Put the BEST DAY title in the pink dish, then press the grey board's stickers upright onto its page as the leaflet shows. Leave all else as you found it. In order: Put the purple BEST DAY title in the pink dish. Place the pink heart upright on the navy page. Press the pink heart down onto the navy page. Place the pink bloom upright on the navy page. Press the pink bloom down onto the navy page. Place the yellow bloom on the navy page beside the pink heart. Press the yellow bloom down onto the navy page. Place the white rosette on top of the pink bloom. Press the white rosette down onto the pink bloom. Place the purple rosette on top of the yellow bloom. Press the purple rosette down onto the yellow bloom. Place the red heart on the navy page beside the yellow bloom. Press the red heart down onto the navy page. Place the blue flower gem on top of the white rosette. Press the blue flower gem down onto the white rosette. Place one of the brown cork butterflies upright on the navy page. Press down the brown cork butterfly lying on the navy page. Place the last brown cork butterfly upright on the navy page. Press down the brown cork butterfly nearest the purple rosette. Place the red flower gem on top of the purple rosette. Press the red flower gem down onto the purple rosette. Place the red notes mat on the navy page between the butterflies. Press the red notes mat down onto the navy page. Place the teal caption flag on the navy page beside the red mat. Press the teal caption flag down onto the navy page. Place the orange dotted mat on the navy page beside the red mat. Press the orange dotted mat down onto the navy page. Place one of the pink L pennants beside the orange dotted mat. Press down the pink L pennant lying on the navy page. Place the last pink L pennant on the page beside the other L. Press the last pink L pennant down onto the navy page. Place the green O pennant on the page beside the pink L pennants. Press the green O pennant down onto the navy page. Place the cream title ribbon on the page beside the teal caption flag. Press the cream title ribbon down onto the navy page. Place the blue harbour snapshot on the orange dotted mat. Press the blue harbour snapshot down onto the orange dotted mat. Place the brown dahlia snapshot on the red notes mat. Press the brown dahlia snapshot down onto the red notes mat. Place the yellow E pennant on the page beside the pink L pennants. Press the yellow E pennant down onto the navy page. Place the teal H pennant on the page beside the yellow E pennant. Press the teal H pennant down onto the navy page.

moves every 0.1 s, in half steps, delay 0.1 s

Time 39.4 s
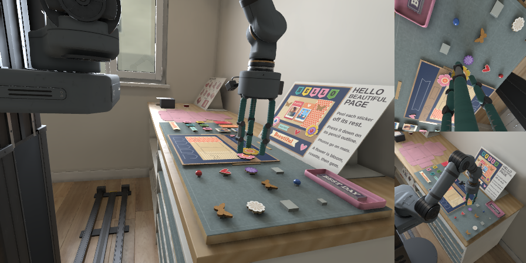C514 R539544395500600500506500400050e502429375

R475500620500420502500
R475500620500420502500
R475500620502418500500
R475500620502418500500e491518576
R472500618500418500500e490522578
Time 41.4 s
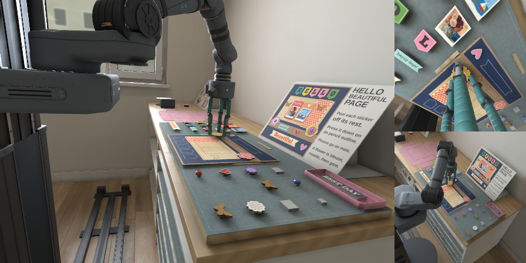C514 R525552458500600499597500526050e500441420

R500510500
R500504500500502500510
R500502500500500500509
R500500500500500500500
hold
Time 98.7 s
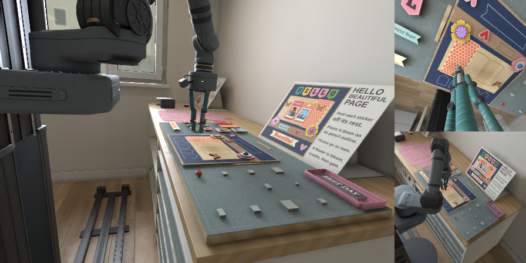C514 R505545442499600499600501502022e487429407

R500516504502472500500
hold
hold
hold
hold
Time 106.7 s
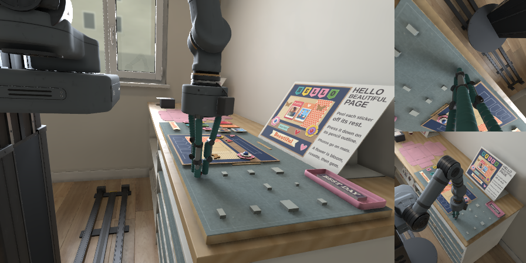C514 R506554369500600500403500475014e484426360

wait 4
R500488500
R500474500500496500500
R501462508500478500500
R505458524500456500500
R513468559500428500500
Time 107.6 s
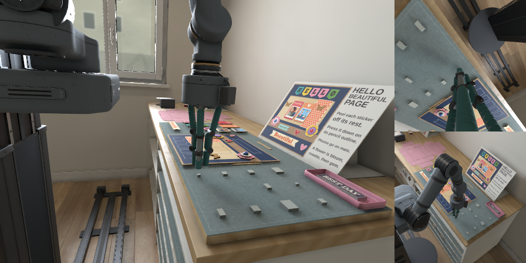C514 R506546371501600500409501458014e480421359

R522484592500408500500
R526496612498398502500
R525500618500398502500
R525502620502398500500e523522574
R525500618502398500500
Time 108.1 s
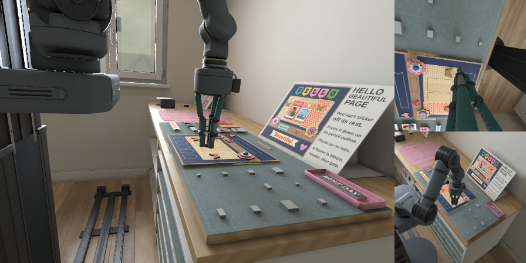C514 R513544400499600500480499402014e487423378

R525500618502398500500
R527502620502398500500
R525502620502396500500
R525500618502396500500
R525500618502398500500
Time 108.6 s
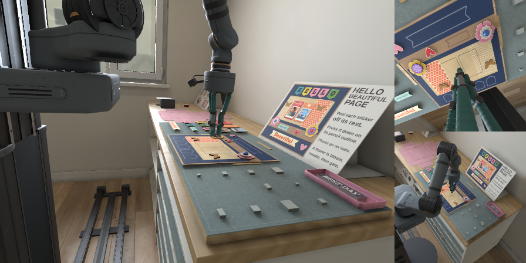C514 R520544433499600499570501429014e495430400

R525502618502398500500
R523504604502398498500
R519506584502400498500e509532559
R512512551502418500500e506526533
R504518520502442500500e504518516
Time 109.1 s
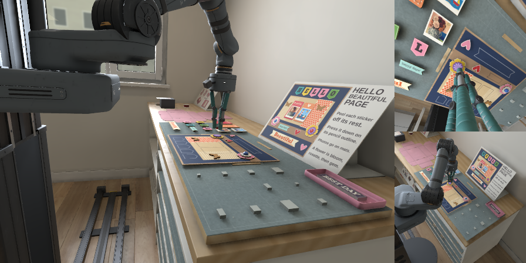C514 R525545457499600499600501506014e499437417

R502514504502470500500
R500504500
hold
R500500500500500500500
hold
R500502500
R498512500500500498500
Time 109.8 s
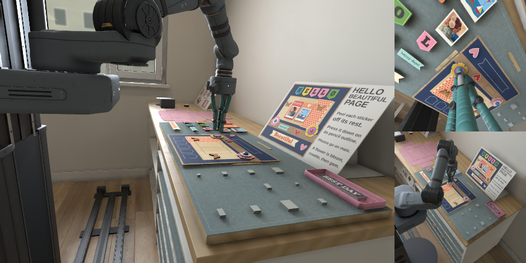C514 R526548458499600499597501525014e500440419

R496522500
R496522500
R500514502
R500508500
R500506500500500500510
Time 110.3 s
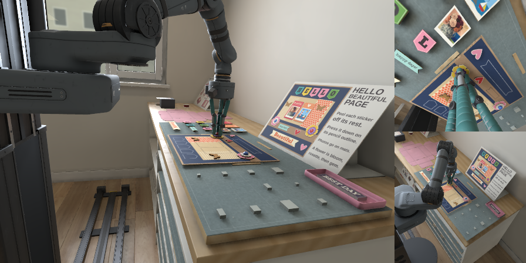C514 R525552458500600499597500525014e500442421

R500504500500500500509
hold
hold
hold
hold
R500488500
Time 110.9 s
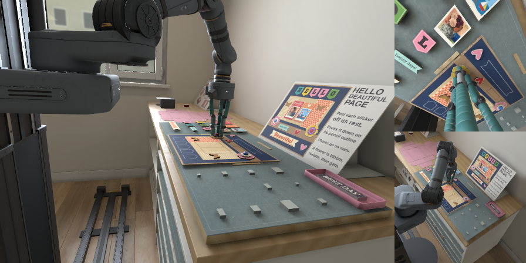C514 R525552458500600499597500525023e500442421

R498476500
R495480505
R489492511500500500492
R488500514
R490502513
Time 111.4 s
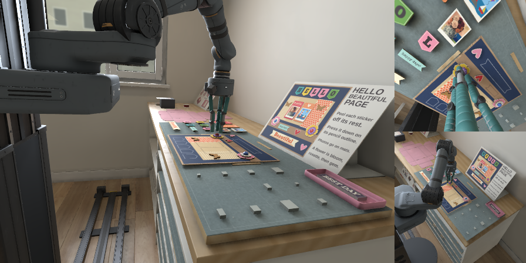C514 R524549460500600499597500526020e498440421

R493506507
R498510502
R500512500
R500510500
hold
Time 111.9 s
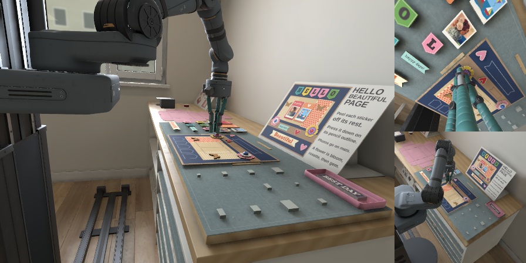C514 R523551461500600499597500525015e498441422

hold
R500492500
R502478502500496500500
R517466506500486500500
R536466514500470500540
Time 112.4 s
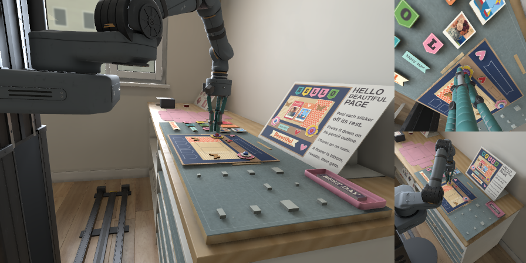C514 R523548461500600499596500527016e498440422

R572478527500452500540
R599492538500440500540
R604500539500434500540
R595500536500432500540
R576498529500430498540
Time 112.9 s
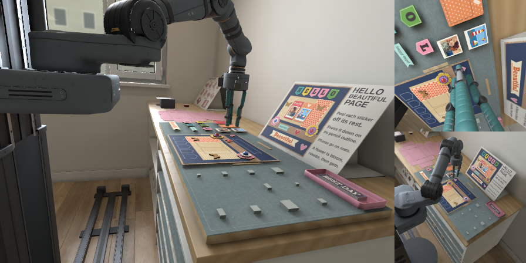C514 R545543469500600499570501571040e511449430

R557498523502434498540
R538498513502446498538
R521500507502462498500
R509500505502480498500
R502500502500494498500
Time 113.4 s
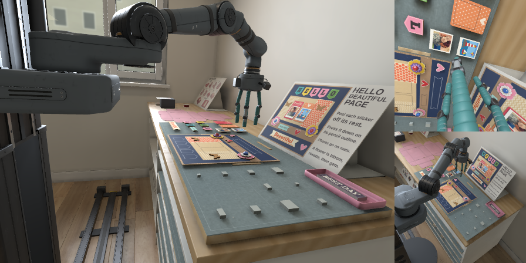C514 R557543473500600500528500596085e515455434

hold
hold
hold
B500507500
B500519500
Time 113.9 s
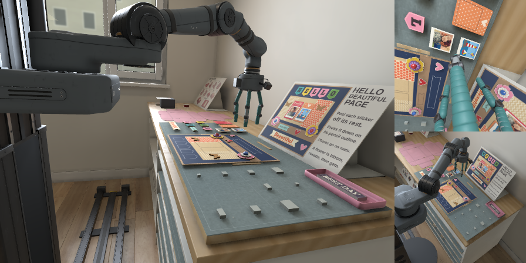C514 R557543474501600500527500596091e515455435

B500533500
B500545500
B499553500
B499559500
B500561500
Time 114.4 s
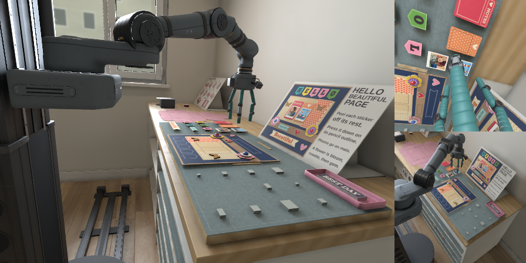C514 R551543495500600500527500596091e508455460

B500560500
B500556500
R502498498 B500548500
B499538500
B499525500
